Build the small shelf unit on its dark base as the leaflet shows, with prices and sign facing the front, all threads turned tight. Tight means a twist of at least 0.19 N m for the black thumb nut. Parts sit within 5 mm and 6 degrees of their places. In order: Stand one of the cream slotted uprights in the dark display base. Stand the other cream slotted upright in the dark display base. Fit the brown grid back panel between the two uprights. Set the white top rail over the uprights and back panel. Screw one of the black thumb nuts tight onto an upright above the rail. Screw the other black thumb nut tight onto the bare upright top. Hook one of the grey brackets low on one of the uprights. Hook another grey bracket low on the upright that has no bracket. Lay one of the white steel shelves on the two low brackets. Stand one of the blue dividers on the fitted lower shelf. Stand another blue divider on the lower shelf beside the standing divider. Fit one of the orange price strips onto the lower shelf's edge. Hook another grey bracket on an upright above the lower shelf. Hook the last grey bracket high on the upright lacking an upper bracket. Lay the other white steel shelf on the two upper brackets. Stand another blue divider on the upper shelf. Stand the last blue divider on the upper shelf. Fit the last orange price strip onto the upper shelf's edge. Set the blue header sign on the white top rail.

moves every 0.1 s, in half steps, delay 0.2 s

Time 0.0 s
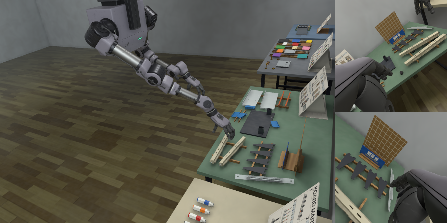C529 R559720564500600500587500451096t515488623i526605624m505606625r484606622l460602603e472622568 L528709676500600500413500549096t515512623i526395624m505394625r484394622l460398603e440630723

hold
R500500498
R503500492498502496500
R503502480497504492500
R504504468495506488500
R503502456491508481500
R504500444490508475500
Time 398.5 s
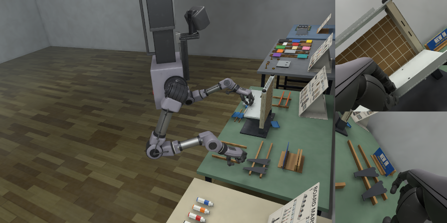C529 R575752533526596489596475511029t515516609i524577609m505544574r489540566l473537560e459720540 L628738675533592478423540550001t515463624i521446627m505447625r488457555l472460551e517722693

Lt500504500i501495500m500495500r500500501
Lt500509500i501489500m500492500r500502505l500501504
Lt500513500i501486500m500489500r500503506
Lt500507500i501492499r500502507l500501505
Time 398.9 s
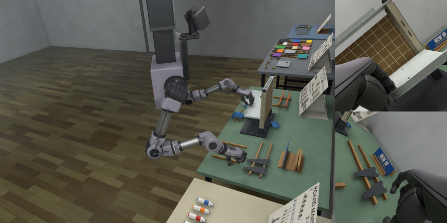C529 R575752533526596489596475511029t515516609i524577609m505544574r489540566l473537560e459720540 L628738675533592478423540550005t515464624i521444626m505445625r488457556l472460551e516722693

Lt500502501r500501505l500501504
Lr500500504l500501504
L500496500
L498490502
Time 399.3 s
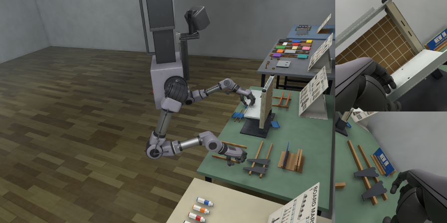C529 R575752533526596489596475511029t515516609i524577609m505544574r489540566l473537560e459720540 L628738675533592478423540550026t515474624i522433625m505434625r489460564l473461557e516722693

L494482504
L489472507
L487468509
L489470507
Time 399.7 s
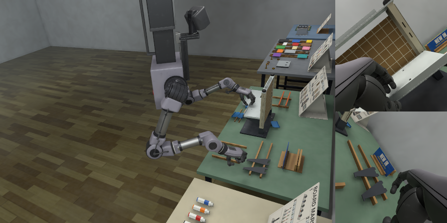C529 R575752533526596489596475511029t515516609i524577609m505544574r489540566l473537560e459720540 L628736675533592478423540550025t515473625i522433625m505434625r489460566l473462559e516722694

L492480503
hold
hold
hold
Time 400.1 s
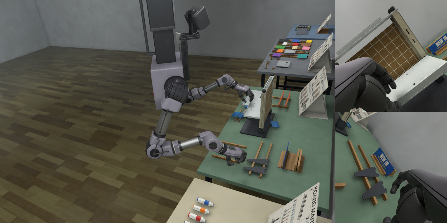C529 R575752533526596489596475511029t515516609i524577609m505544574r489540566l473537560e459720540 L626730677533592478423540550025t515473625i522433625m505434625r489460566l473462559e515720698

Ri500501502
Rt500496507i500507510
Rt499487514i501517515
Rt500477513i502522512
Rt500477506i501516505
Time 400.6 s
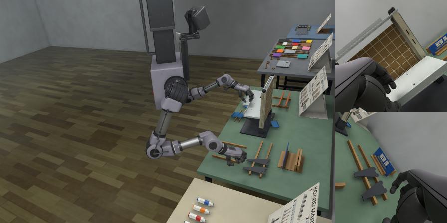C529 R575752533526596489596475511034t515513613i524582617m505544574r489540566l473537560e459720540 L625730677533592478423540550025t515473625i522433625m505434625r489460566l473462559e515720698

hold
Ri500504499
hold
hold
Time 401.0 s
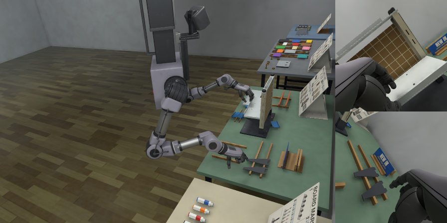C529 R575752533526596489596475511070t515488623i526603625m505544574r489540566l473537560e459720540 L625730677533592478423540550025t515473625i522433625m505434625r489460566l473462559e515720698

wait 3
R514504507504496504500t500505502i499495501 L486500503502496500500
R529510516507490509500 L470502506504490502500
R546514525511484511500 L451512507506484502500
R556516532513480515500 L437522506508480503500
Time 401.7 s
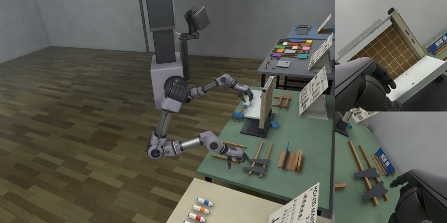C529 R577753534525597491596477513068t515490624i526602625m505544574r489540566l473537560e461720540 L623730677534592480422539549025t515473625i522433625m505434625r489460566l473462559e514720699

R563518539517476519500 L423534507510476505500i500501500
R567520541517474519500 L417540508510474507500
R567518541517474519500 L413544510508474507500
R558514536515478517500 L413546510508474505500
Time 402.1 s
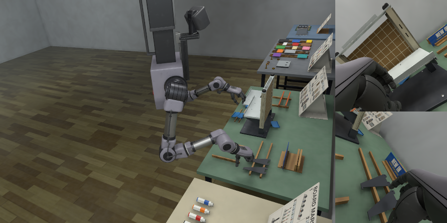C529 R589757542513599504596486526064t515493625i525600626m505544574r489540566l473537560e477726538 L609735679533594491414534538025t515473625i522433625m505434625r489460566l473462559e499723696

R546508529513482513500 L411546512510474505500
R531506518509488509500 L413542510510476507500
R515502509504494504500 L419538510508478507500
R506502504 L427534511506480506500
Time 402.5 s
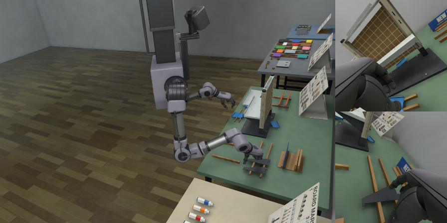C529 R600759549501599515592493539064t515493625i525600626m505544574r489540566l473537560e498728538 L591745682531595502407529523024t515473625i522434625m505434625r489460566l473462559e477724688

L441526510506484504500
R500500500 L459518507504490504500
L480510503502494502500
L494504502
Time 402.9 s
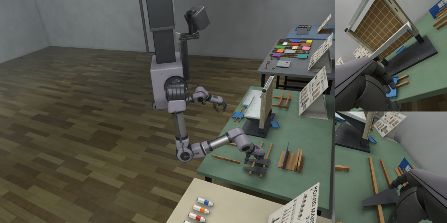C529 R601760550499599516591494541064t515493625i525600626m505544574r489540566l473537560e501728538 L576751685526596510404525512024t515473625i522434625m505434625r489460566l473462559e462720679

hold
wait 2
B506500507
B516500521
B527500536
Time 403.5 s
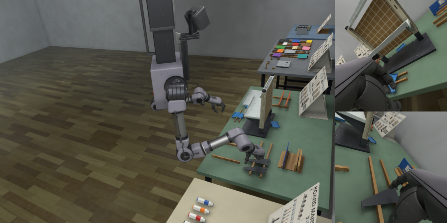C529 R601760550500599516591494540064t515493625i525600626m505544574r489540566l473537560e501728538 L575752685525596511404524510024t515473625i522434625m505434625r489460566l473462559e459720677

B537500549
B545501560
B552502569
B555502573
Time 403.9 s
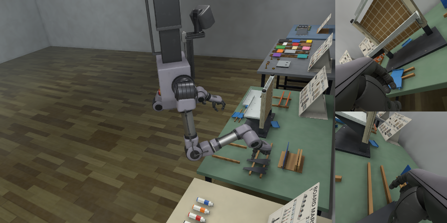C529 R616760561498599516587494549064t515493625i525600626m505544574r489540566l473537560e517728540 L577752693524596513403524501024t515473625i522434625m505434625r489460566l473462559e463720675

B556502575
B553502572
B551502569
B544501560
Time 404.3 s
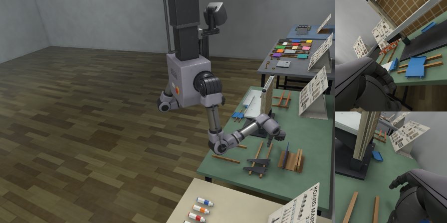C529 R646759591495599515575494566064t515493625i525600626m505544574r489540566l473537560e554728550 L580752712521596518405525481024t515473625i522434625m505434625r489460566l473462559e472719670

B535500547
B526500535
B515500521
hold
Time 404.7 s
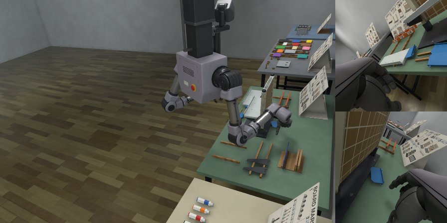C529 R666759621492599514562494578064t515493625i525600626m505544574r489540566l473537560e582728564 L580752728518596522410525464024t515473625i522434625m505434625r489460566l473462559e480719667

hold
hold
hold
hold
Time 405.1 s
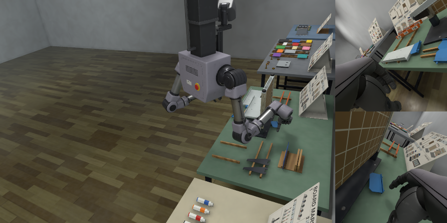C529 R668760627491599514559494580064t515493625i525600626m505544574r489540566l473537560e588728567 L578752731517596522411524461024t515473625i522434625m505434625r489460566l473462559e482720667

hold
hold
hold
hold
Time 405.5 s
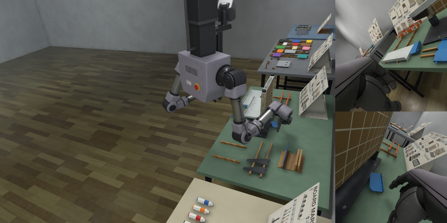C529 R669760627492599514559494580064t515493625i525600626m505544574r489540566l473537560e587728567 L578752731517596522411524461024t515473625i522434625m505434625r489460566l473462559e482720667

R507502511502496504500
R514506523501490508500
R526508536503486514500
R533510548503482518500
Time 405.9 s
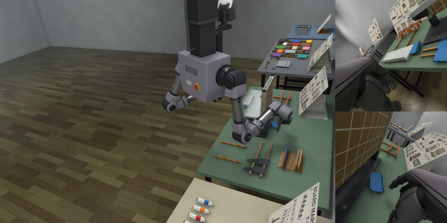C529 R669760628490598514558494581064t515493625i525600626m505544574r489540566l473537560e589728568 L578752731517596522411524461024t515473625i522434625m505434625r489460566l473462559e482720667

R536510555505478520500
R534510559506476523500
R532512556506476524500
R530514556506476524500
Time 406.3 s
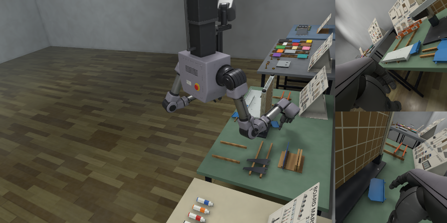C529 R675762637476596514548499588064t515493625i525600626m505544574r489540566l473537560e602726577 L578752731517596522411524461024t515473625i522434625m505434625r489460566l473462559e482720667

R525514550504478522500
R519514543505480520500
R512512533503484516500
R506510523501488510500
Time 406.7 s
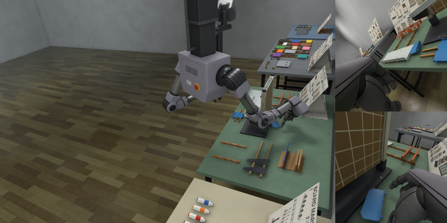C529 R680765648457590513532502595064t515493625i525600626m505544574r489540566l473537560e620717590 L578752731517596522411524461024t515473625i522434625m505434625r489460566l473462559e482720667

R501506510
R500502502500498502500
hold
hold
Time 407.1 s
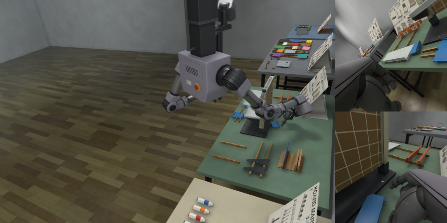C529 R682766654449585510522502597064t515493625i525600626m505544574r489540566l473537560e629709598 L578752731517596522411524461024t515473625i522434625m505434625r489460566l473462559e482720667

R498504500
R494510502500500498500
R488514501500500496500
R488516501
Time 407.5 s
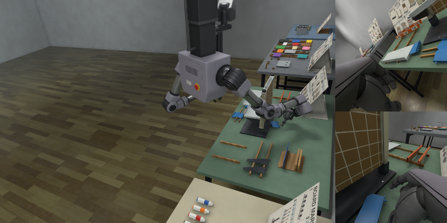C529 R681766653448585510522502597064t515493625i525600626m505544574r489540566l473537560e630709598 L578752731517596522411524461024t515473625i522434625m505434625r489460566l473462559e482720667

R488516501500500498500
R490516503
R490516501
R490516501
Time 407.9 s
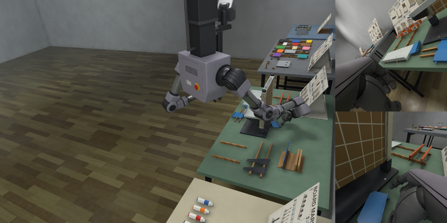C529 R679770654450586510522502597064t515493625i525600626m505544574r489540566l473537560e627711598 L578752731517596522411524461024t515473625i522434625m505434625r489460566l473462559e482720667

R494512500
R496508500
hold
hold
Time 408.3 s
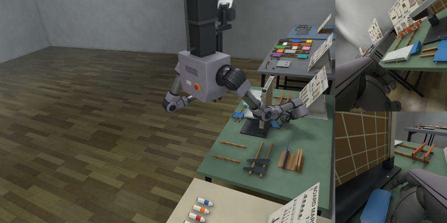C529 R677773654450586510522502598064t515493625i525600626m505544574r489540566l473537560e626712598 L578752731517596522411524461024t515473625i522434625m505434625r489460566l473462559e482720667

Ri500498500
Rt500504500i500495500
Ri500495500
Ri500495500
Rt500503500i500495500
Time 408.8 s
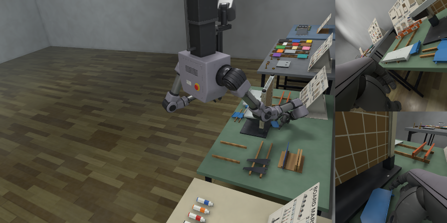C529 R677773654450586510522502598059t515495625i525596626m505544574r489540566l473537560e625712598 L578752731517596522411524461024t515473625i522434625m505434625r489460566l473462559e482720667

Rt500504500i500495500
Ri500495500
hold
Rt500510501i499489500m500500498r500500498l500500498
Rt501519501i499482500m500500497r500500497
Rt501522501i498480499m500500497l500500497
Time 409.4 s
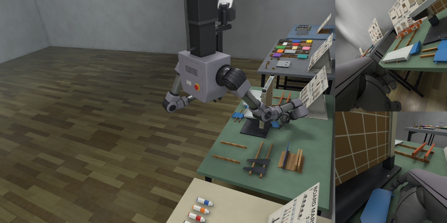C529 R677773654450586510522502598053t515498624i524590625m505544574r489540566l473537560e625712598 L578752731517596522411524461024t515473625i522434625m505434625r489460566l473462559e482720667

Rt501523500i498479499m500500497r500500497
Rt502523500m500500497r500500497l500500498
R500498502m500500497l500500498
R500492502m500500497r500500497l500500498
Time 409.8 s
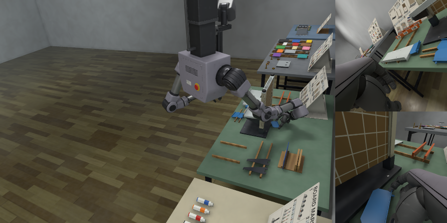C529 R677773654450586510522502597051t514500625i524588626m505544570r489540562l473537556e625712598 L578752731517596522411524461024t515473625i522434625m505434625r489460566l473462559e482720667

R500484500
R500478498m500500497r500501497l500501498
R500474498
R498476500i498478498m500500497r500501498l500501498
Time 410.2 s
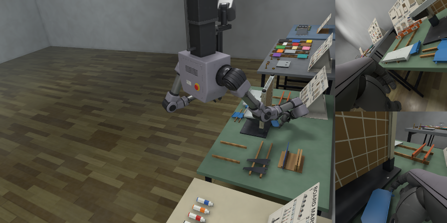C529 R677771654450586510522502597051t514500625i524589626m505544567r489540559l473538554e625712598 L578752731517596522411524461024t515473625i522434625m505434625r489460566l473462559e482720667

R498486500500498500500
hold
Rt504522500m500501499r500502499l500501499
hold
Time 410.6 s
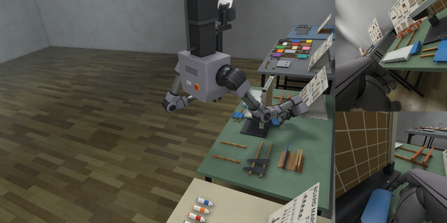C529 R677767654450586509521502598051t514500625i524589626m505544563r488542556l473539552e624713597 L578752731517596522411524461024t515473625i522434625m505434625r489460566l473462559e482720667

R502498502500502500500
R504494504500506504500
R505486508501510510500
R509478515503516516500
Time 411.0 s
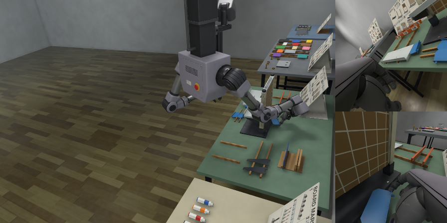C529 R677767654450586510522502597051t515500625i524588626m505545563r488543555l472540551e624713597 L578752731517596522411524461024t515473625i522434625m505434625r489460566l473462559e482720667

R511472519502520522500
R513468521502524524500
R512464523502526526500
R512464525502526528500
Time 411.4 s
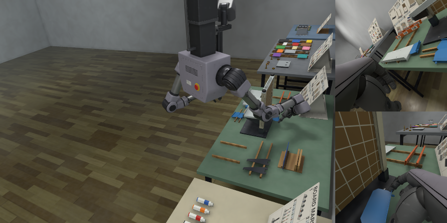C529 R679761658441579518534504594051t515500625i524588626m505545563r488543555l472540551e626711597 L578752731517596522411524461024t515473625i522434625m505434625r489460566l473462559e482720667

R512464527502526528500
R512464527502526528500
R512464527502526528500
R514466525502524528500
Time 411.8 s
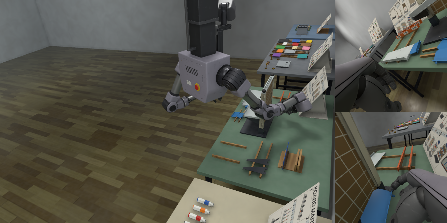C529 R681753664431565531550511586051t515500625i524588626m505545563r488543555l472540551e629710597 L578752731517596522411524461024t515473625i522434625m505434625r489460566l473462559e482720667

R516466527502524528500
R518466529502524528500
R516466529502524530500
R514468529500522528500
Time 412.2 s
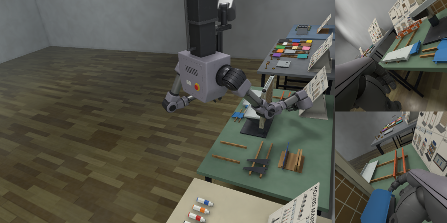C529 R684745670426550545561522576051t515500625i524588626m505545563r488543555l472540551e630708598 L578752731517596522411524461024t515473625i522434625m505434625r489460566l473462559e482720667

R514470527500520526500
R512476523501516520500
R511484515501512514500
R505492508499506508500
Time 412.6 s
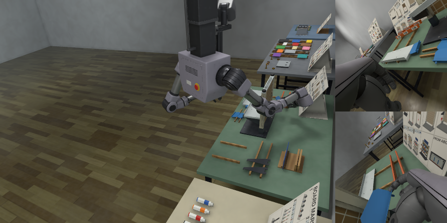C529 R687738676425535557566535566051t515500625i524588626m505545563r488543555l472540551e632706600 L578752731517596522411524461024t515473625i522434625m505434625r489460566l473462559e482720667

hold
hold
hold
B498501498
B495503491
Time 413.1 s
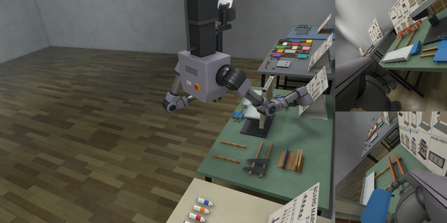C529 R688736678426531559567538564051t515500625i524588626m505545563r488543555l472540551e632705601 L578752731517596522411524461024t515473625i522434625m505434625r489460566l473462559e482720667

B489506482
B483510472
B477514463
B472518453
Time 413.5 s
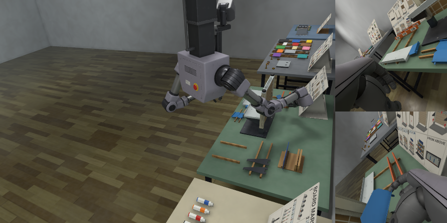C529 R687736674427531561569538562051t515500625i524588626m505545563r488543555l472540551e629705599 L579752730517596522410524463024t515473625i522434625m505434625r489460566l473462559e481720668

B468521446
B464524439
B460526433
B457528426
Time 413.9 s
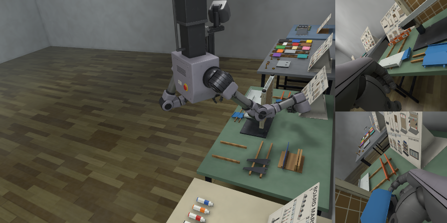C529 R680736655436531570576538553051t515500625i524588626m505545563r488543555l472540551e612705588 L580752725520596520406524475024t515473625i522434625m505434625r489460566l473462559e474720676

B454530422
B453532420
B451533417
B451533417
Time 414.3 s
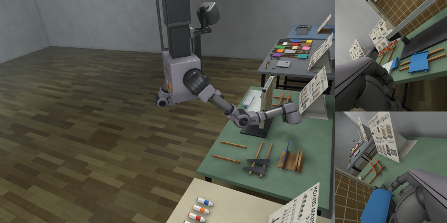C529 R662737627452531582585538536051t515500625i524588626m505545563r488543555l472540551e583705576 L579752716523596515403524495024t515473625i522434625m505434625r489460566l473462559e466720691

B451533416
B453532418
B455531422
B456530426
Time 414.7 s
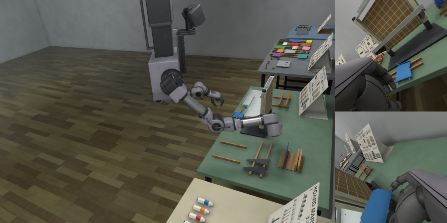C529 R635737600474531591592538513051t515500625i524588626m505545563r488543555l472540551e545705570 L576752707526596509405524519024t515473625i522434625m505434625r489460566l473462559e461720710

B459527430
B462524436
B466522442
B470519450
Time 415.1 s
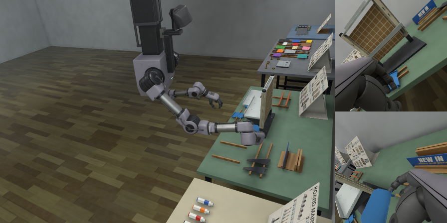C529 R606737583495531595592538493051t515500625i524588626m505545563r488543555l472540551e512705573 L572752700527596503411524540024t515473625i522434625m505434625r489460566l473462559e460720728

B475516459
B481512468
B487508477
B493504487
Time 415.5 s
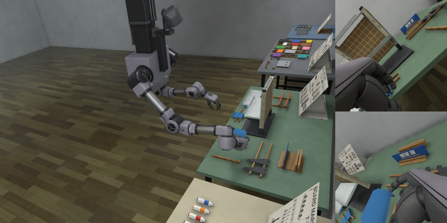C529 R584737574509531595590538479051t515500625i524588626m505545563r488543555l472540551e489705579 L568752695528596499418524553024t515473625i522434625m505434625r489460566l473462559e462720740

hold
hold
hold
hold
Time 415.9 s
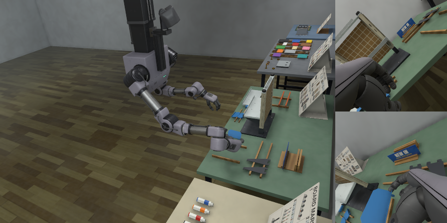C529 R577737572513531594589538475051t515500625i524588626m505545563r488543555l472540551e483705581 L567752693528596497421524556024t515473625i522434625m505434625r489460566l473462559e463720744

hold
R509496513502504500500 L505494486498506500500t500498499i500502500m500502500
R520492525506508498500t504522500l500501499 L514484467496512500500t500494499i500501500m500501500
R533488542512514499500 L524474450494518500500t500498500
